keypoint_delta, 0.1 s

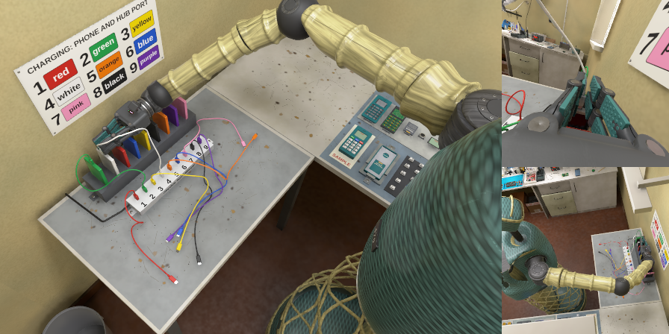R -359 926 644, -62 10 -78, -78 0 62, 11. Camera 1117, 6 84 53, 100 -7 0

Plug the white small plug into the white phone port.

R503498503497511503504511498
